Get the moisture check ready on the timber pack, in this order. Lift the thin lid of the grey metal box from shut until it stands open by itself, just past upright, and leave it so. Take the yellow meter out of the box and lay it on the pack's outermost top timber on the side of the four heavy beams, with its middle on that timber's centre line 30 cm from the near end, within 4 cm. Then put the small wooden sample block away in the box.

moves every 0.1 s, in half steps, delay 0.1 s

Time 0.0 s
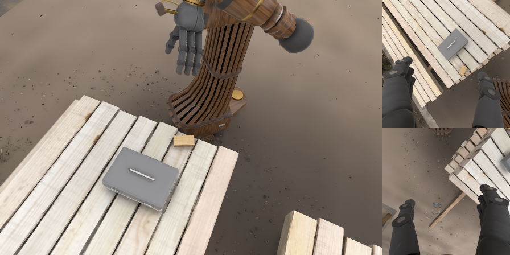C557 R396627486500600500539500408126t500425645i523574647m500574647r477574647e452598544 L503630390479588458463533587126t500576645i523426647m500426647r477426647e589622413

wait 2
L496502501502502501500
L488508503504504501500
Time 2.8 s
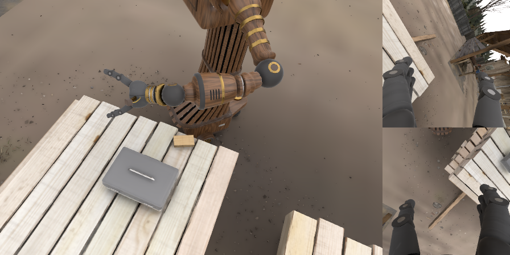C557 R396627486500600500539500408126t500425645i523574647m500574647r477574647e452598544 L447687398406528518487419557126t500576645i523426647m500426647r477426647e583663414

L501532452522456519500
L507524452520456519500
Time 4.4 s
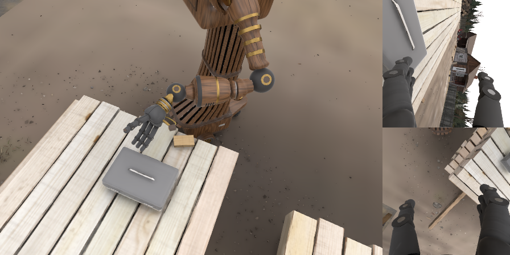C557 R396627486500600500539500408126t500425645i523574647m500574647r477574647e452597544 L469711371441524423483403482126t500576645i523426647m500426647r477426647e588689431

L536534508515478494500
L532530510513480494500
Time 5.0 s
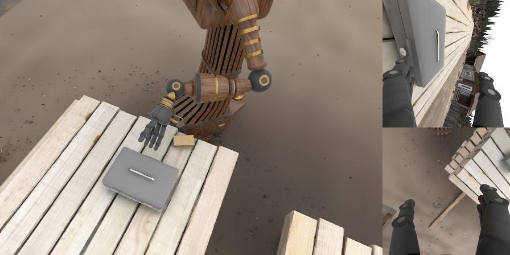C557 R396627486500600500539500408126t500425645i523574647m500574647r477574647e452597544 L480722374461540417483408463126t500576645i523426647m500426647r477426647e588694435

L518512512507492496500
R498498501 L510508507505494496500
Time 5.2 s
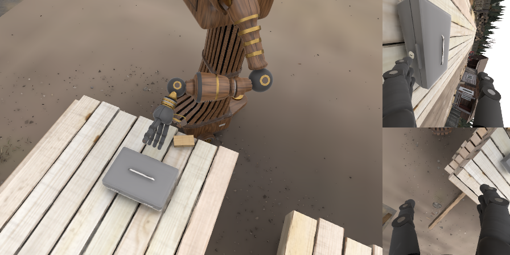C557 R397627486500600500539500408126t500425645i523574647m500574647r477574647e453597544 L483723375464543417483410460126t500576645i523426647m500426647r477426647e588695436

R494502502 L501508504
hold
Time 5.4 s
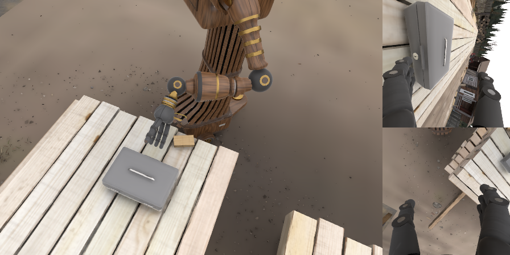C557 R397627486500600500539500408126t500425645i523574647m500574647r477574647e452599544 L484724376466545417483411458126t500576645i523426647m500426647r477426647e588695437

hold
hold
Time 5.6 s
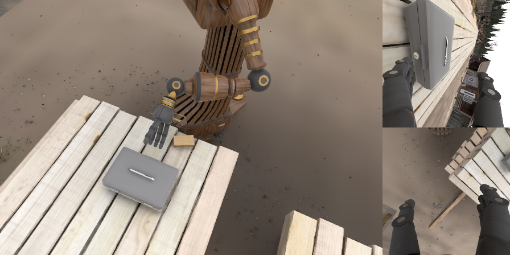C557 R396627486500600500539500408126t500425645i523574647m500574647r477574647e452598544 L483725376466545418483411458126t500576645i523426647m500426647r477426647e588696437

R506498498 L504498501500498500500
hold
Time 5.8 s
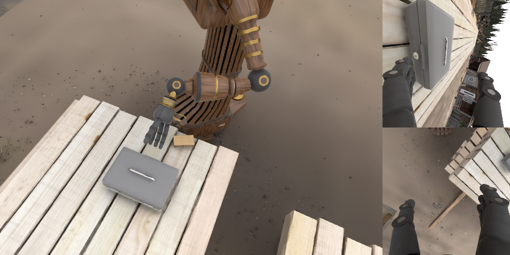C557 R396627486500600500539500408126t500425645i523574647m500574647r477574647e452598544 L483725376466545417483411458126t500576645i523426647m500426647r477426647e588696437

R500500500 L502506499t500492500i500508500m500508500r500508500
L503518495t500488500i500512500m500512500r500512500
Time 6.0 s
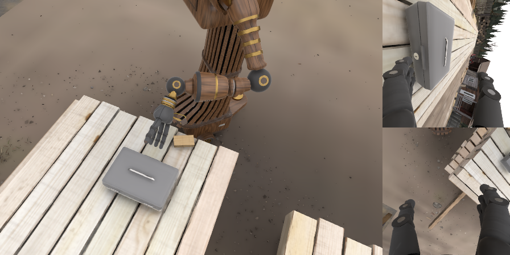C557 R396627486500600500539500408126t500425645i523574647m500574647r477574647e452598544 L484725376467545417483411458126t500575645i523426647m500426647r477426647e587696437

L507530494498500501500t500489500i500511500m500511500r500511500
L508540491496500501500t500491499i500511499m500511499r500511499
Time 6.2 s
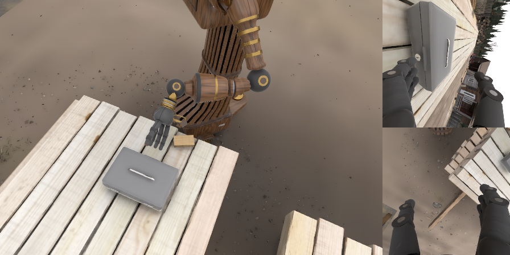C557 R396627486500600500539500408126t500425645i523574647m500574647r477574647e453597544 L484728375467545417483411458113t500567645i523436647m500436647r477436647e588697438

L507546490497500503500t500493500i500511500m500511500r500511500
L505544490497500503500t500494500i500511500m500511500r500511500
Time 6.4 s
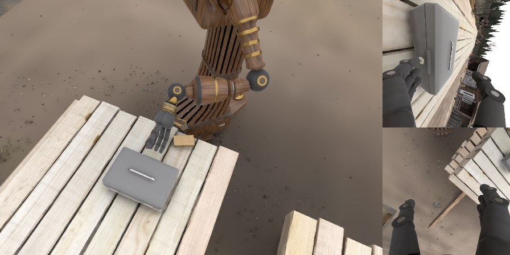C557 R396627486500600500539500408126t500425645i523574647m500574647r477574647e453597544 L485732374467544417484410459102t500562645i523442647m500442647r477442647e587699441

L502538491t500493500i500505500m500505500r500505500
L499532490t500493500i500505500m500505500r500505500
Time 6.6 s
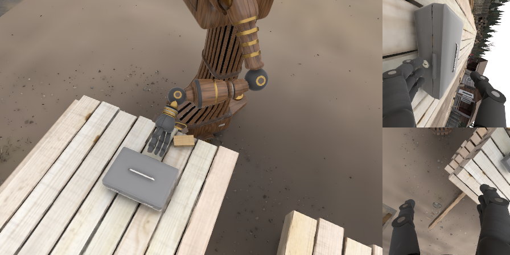C557 R396627486500600500539500408126t500425645i523574647m500574647r477574647e453597544 L485737373466543416484409460093t500559646i523449647m500449647r477449647e587702444

L497528490t500492499
L497526488t500497500i500504500m500504500r500504500
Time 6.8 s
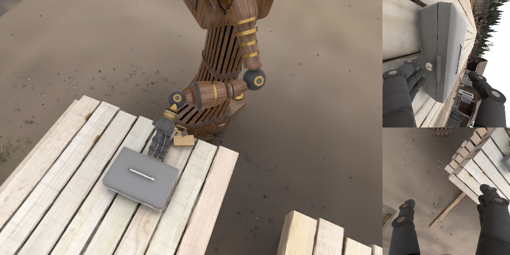C557 R396627486500600500539500408126t500425645i523574647m500574647r477574647e453597544 L485741371466542416484409461087t500555645i523450647m500450647r477450647e586704446

L496522487t500500499i500501500m500501500r500501500
L496514487t500498500i500502500m500502500r500502500
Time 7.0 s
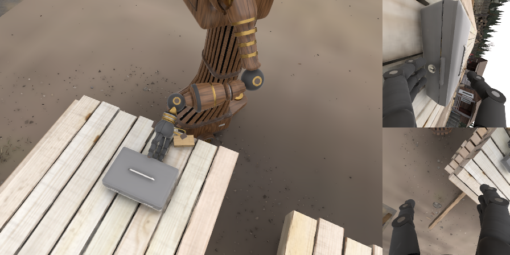C557 R396627486500600500539500408126t500425645i523574647m500574647r477574647e453597544 L485744370466542416484409461083t500553645i523452647m500452647r477452647e585705447

L494508487t500485500i500507500m500507500r500507500
L494504487t500497500i500501500m500501500r500501500
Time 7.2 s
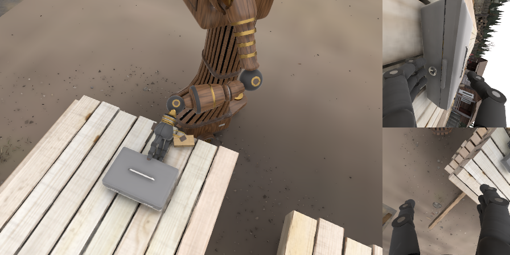C557 R396627486500600500539500408126t500425645i523574647m500574647r477574647e453597544 L484745368466542416484409461081t500552645i523453647m500453647r477453647e583706447

L495502489i500498500m500498500r500498500
R502498501 L497502488i500496500m500496500r500496500
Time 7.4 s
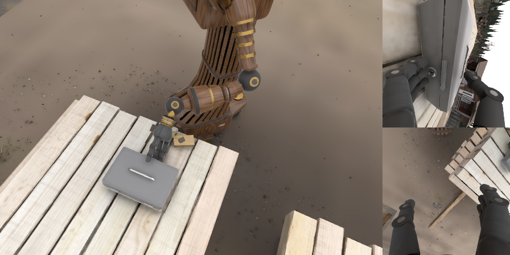C557 R396627486500600500539500408126t500425645i523574647m500574647r477574647e453597544 L483746367466542416484409461073t500546645i523456647m500456647r477456647e582706447

R502498499 L499502490
hold
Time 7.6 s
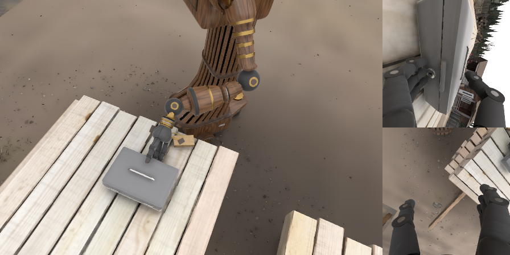C557 R396627486500600500539500408126t500425645i523574647m500574647r477574647e453597544 L483746366466542416485409461078t500549645i523453647m500453647r477453647e581707447

L501500498
hold
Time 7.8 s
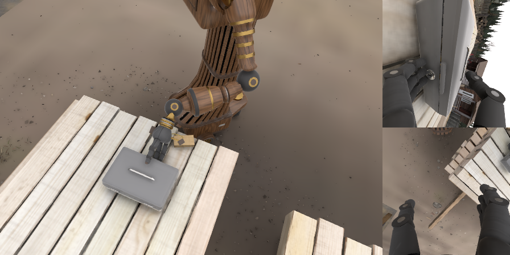C557 R396627486500600500539500408126t500425645i523574647m500574647r477574647e452597544 L483746365466542416484409460079t500549645i523453647m500453647r477453647e580707447

hold
hold
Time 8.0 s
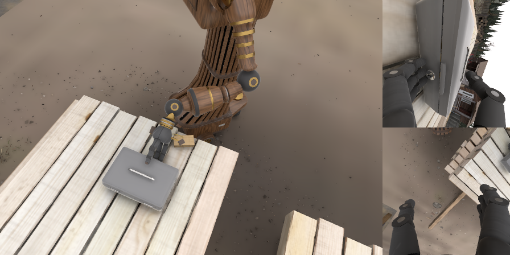C557 R396627486500600500539500408126t500425645i523574647m500574647r477574647e452597544 L483746365466543416485409460080t500550645i523452647m500452647r477452647e581706446

R500500500 L494374485474500510500
L484258467451500518500
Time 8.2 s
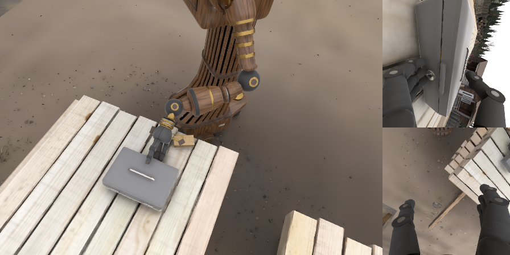C557 R396627486500600500539500408126t500425645i523574647m500574647r477574647e452597544 L483744365466541415485409462081t500550645i523451647m500451647r477451647e581706446

R501498502 L470276440472500512500
L465366414508500498500i500504500m500504500r500504500
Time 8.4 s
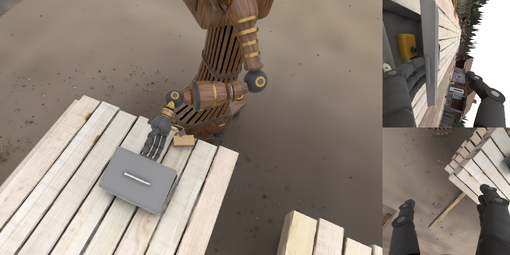C557 R396627486500600500539500408126t500425645i523574647m500574647r477574647e452598544 L481715360464523410491403479082t500550645i523450647m500450647r477450647e585698438

L460420403522500490500
L462444405526498488500r500503500
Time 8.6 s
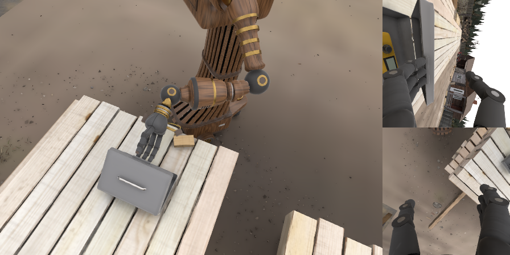C557 R396627486500600500539500408126t500425645i523574647m500574647r477574647e452597544 L477703350464530411489405472080t500549645i523452646m500452646r477451646e581688427

L466458412526500490500
L469470422523500491500
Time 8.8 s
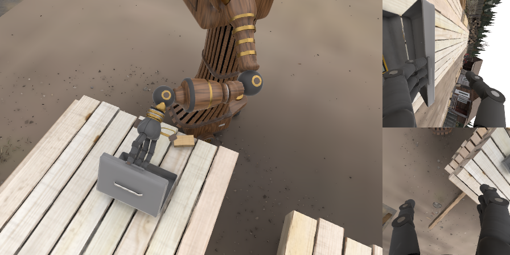C557 R396627486500600500539500408126t500425645i523574647m500574647r477574647e452597544 L472698340467540415485408463079t500549645i523453646m500453646r477453646e573685422

L472480433519500493500i500499500m500499500
L483486447513500494500r500499500
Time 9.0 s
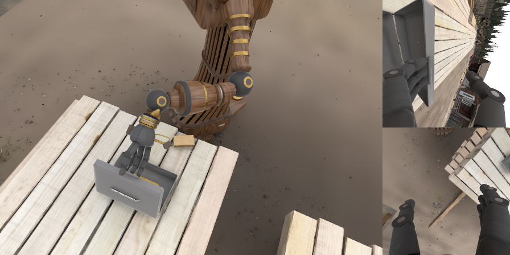C557 R396627486500600500539500408126t500425645i523574647m500574647r477574647e452597544 L469696332468548419482412455079t500550645i523453646m500453646r477453646e564685420

L488490464508500498500
R499498502 L490496486
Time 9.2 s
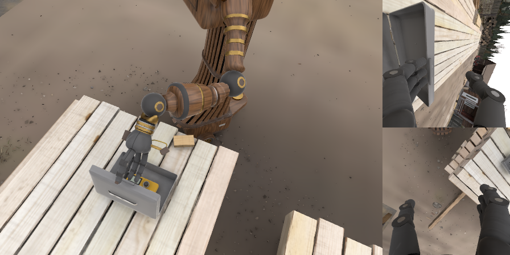C557 R397627486500600500539500408126t500425645i523574647m500574647r477574647e453597544 L468695326469553421481415451080t500550645i523452647m500452646r477453646e556684419

L491500498
hold
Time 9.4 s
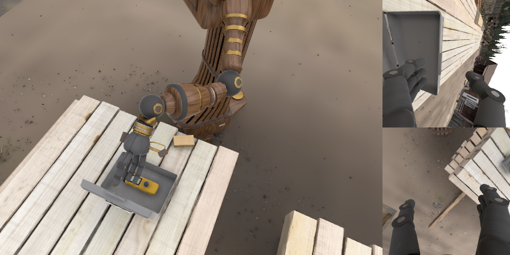C557 R396627486500600500539500408126t500425645i523574647m500574647r477574647e452598544 L467695325469553421481415450080t500550645i523452646m500452646r477453646e553684419

hold
hold
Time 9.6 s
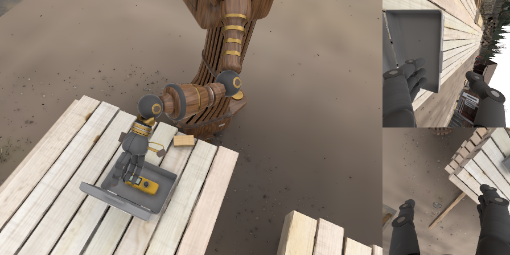C557 R396627486500600500539500408126t500425645i523574647m500574647r477574647e452598544 L466695325469553421481415450080t500550645i523452646m500452646r477453646e552685420

hold
L508498500
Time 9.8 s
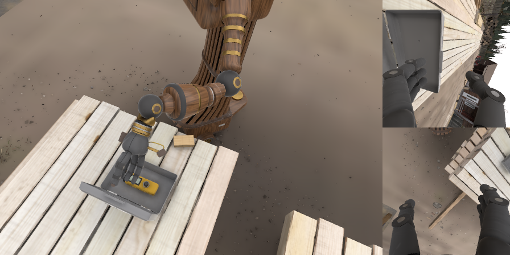C557 R396627486500600500539500408126t500425645i523574647m500574647r477574647e452598544 L466695325469553421481415451080t500550645i523452646m500452646r477453646e552685420

L511498501
hold
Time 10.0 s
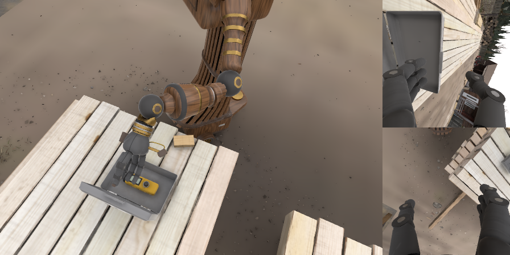C557 R396627486500600500539500408126t500425645i523574647m500574647r477574647e452598544 L467695325469553421481415451080t500550645i523452646m500452646r477453646e553684419

hold
R500500500
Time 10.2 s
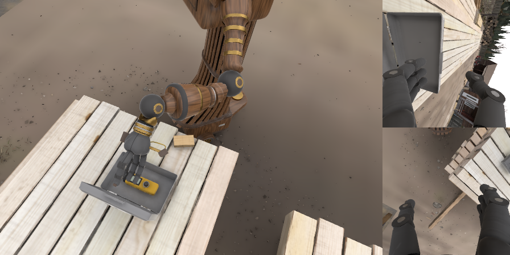C557 R396627486500600500539500408126t500425645i523574647m500574647r477574647e453597544 L467694325469553421481415451080t500550645i523452646m500452646r477453646e554684419

hold
L503502503504498501500t500499500i500501500m500501500r500501500
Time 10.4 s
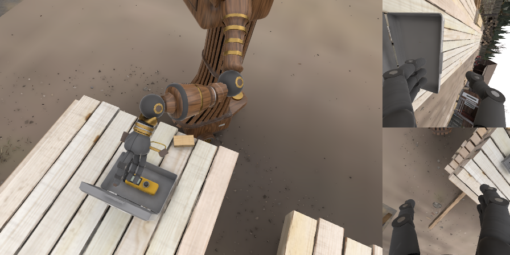C557 R396627486500600500539500408126t500425645i523574647m500574647r477574647e452598544 L468694325469553421481415451080t500550645i523452646m500452646r477453646e554684419

L507512510517492508500t500491500i500504500m500505500r500505500
L514522521532486516500t500499500i500501500m500501500r500501500
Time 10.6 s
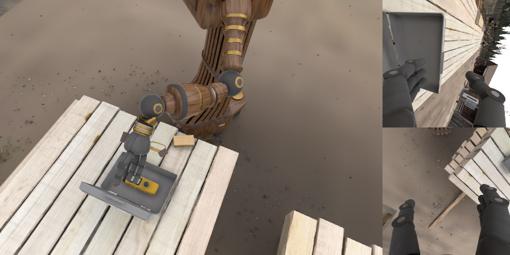C557 R396627486500600500539500408126t500425645i523574647m500574647r477574647e452598544 L467695326469555422482417448079t500549645i523453646m500452646r477453646e554684419

L522534533547478524500t500490499i500506500m500505500r500505500
R502498499 L528544540558472529500t500501500i500501500m500501500r500501500
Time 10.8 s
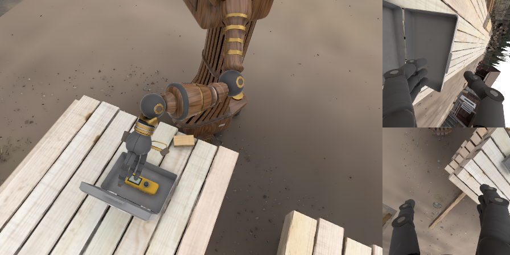C557 R396627486500600500539500408126t500425645i523574647m500574647r477574647e452598544 L469698329470563429492424436074t500546645i523454646m500455646r477455646e554683418

L528552540566466533500r500499500
L528552538568462534500m500499500r500498500
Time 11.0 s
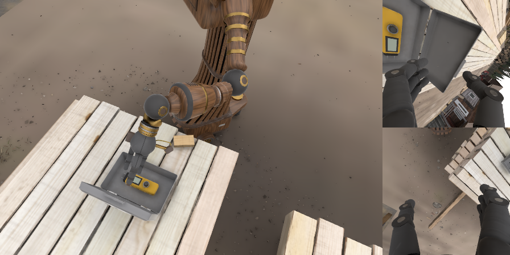C557 R396627486500600500539500408126t500425645i523574647m500574647r477574647e452599544 L472704334469575441509440420070t500544645i523456646m500456646r477457646e557681417

L525550535566454533500
L520544527561448532500
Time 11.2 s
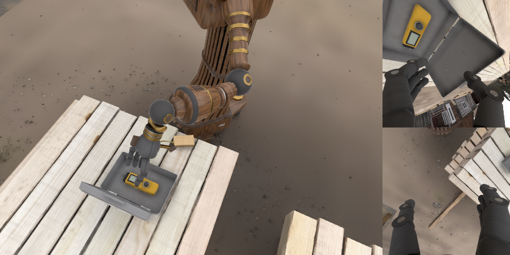C557 R396627486500600500539500408126t500425645i523574647m500574647r477574647e452599544 L475710338467584456529465411073t500546645i523456646m500456646r477455646e560678416

L514538519554440528500
L510534512548434523500
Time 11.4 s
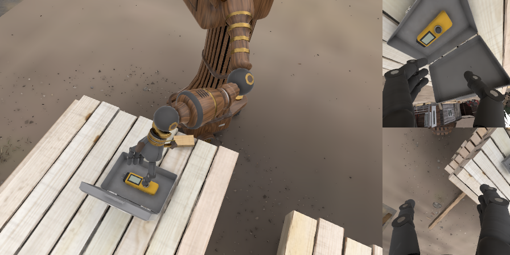C557 R396627486500600500539500408126t500425645i523574647m500574647r477574647e452599544 L477715341465588468550489414073t500546645i523456646m500456646r477455646e561677415

L502532506545430520500
L503530503543430519500
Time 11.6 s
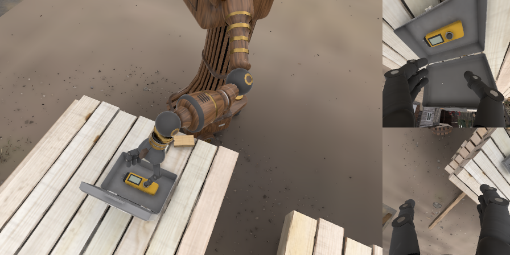C557 R396627486500600500539500408126t500425645i523574647m500574647r477574647e452598544 L478719342465590475571508430073t500546645i523456646m500456646r477455646e560677415

L504528501542428517500
L504528501542428517500
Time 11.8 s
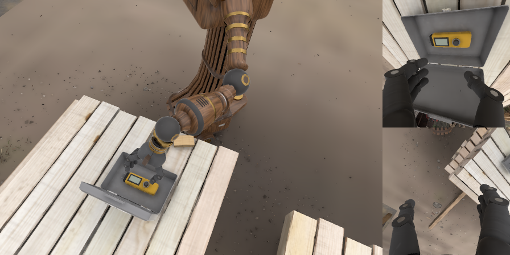C557 R396627486500600500539500408126t500425645i523574647m500574647r477574647e452597544 L478722342465591480586523454073t500546645i523456646m500456646r477455646e558678416

L509528502542428517500
R502496501 L509528504542428517500
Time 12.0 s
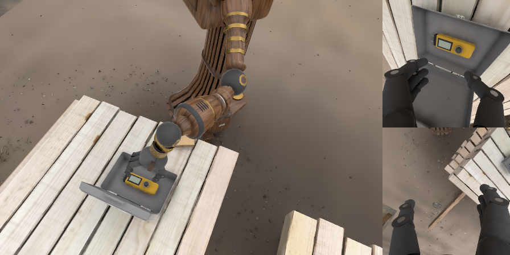C557 R396627486500600500539500408126t500425645i523574647m500574647r477574647e453597544 L479725343464592485593534483073t500546645i523456646m500456646r477455646e556679416

L505530503542428517500
L499530502542428517500
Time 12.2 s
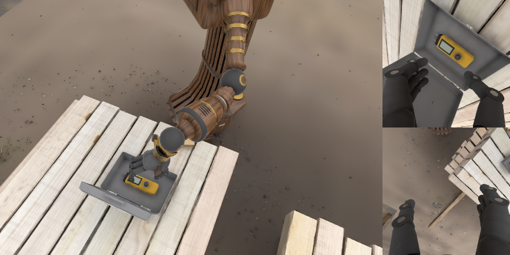C557 R397627486500600500539500408126t500425645i523574647m500574647r477574647e452598544 L480729343461592490591540515073t500546645i523456646m500456646r477455646e555679416

R496502501 L501530502542428517500
L505528503543428519500
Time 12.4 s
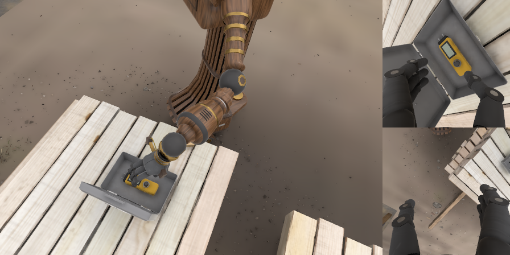C557 R396627486500600500539500408126t500425645i523574647m500574647r477574647e452599544 L479732343458590493580540545073t500546645i523456646m500456646r477455646e555679416

L509528504543428519500
L509528504542430517500
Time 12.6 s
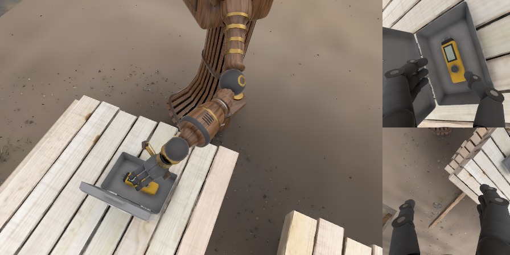C557 R396627486500600500539500408126t500425645i523574647m500574647r477574647e452599544 L480735344453588496561536571073t500546645i523456646m500456646r477455646e555680417

R502498501 L507526502537436514500
R500500500 L507522502531446512500
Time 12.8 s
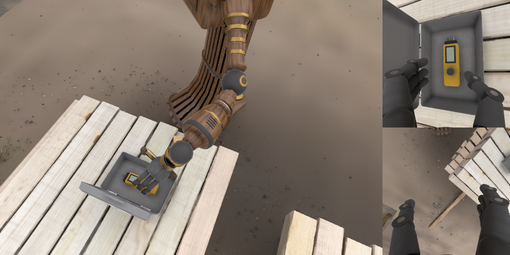C557 R396627486500600500539500408126t500425645i523574647m500574647r477574647e452598544 L481738344449586497538526589073t500546645i523456646m500456646r477455646e557681417

L504514501524460510500
L502508501514474506500
